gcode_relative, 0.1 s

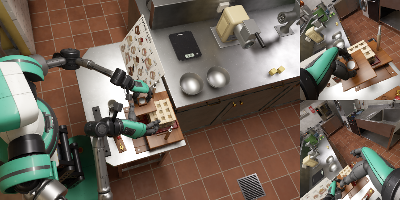R 451 -114 535, 55 62 -56, 65 -74 -18, 96, tips 15 -12 123, 21 106 124, 4 106 125, -13 107 122, -28 104 102. L 509 57 264, 0 -21 -98, -100 -1 1, 37, tips 16 -21 125, 23 -72 126, 6 -72 125, -10 -43 56, -22 -42 51. Base. Camera 287 -432 1424, 20 37 -90, 95 -30 9

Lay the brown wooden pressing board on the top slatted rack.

T2 G91 G1 X16.9 Y-10.8 Z-4.9 A0.0 B0.0 C0.0 S21.6
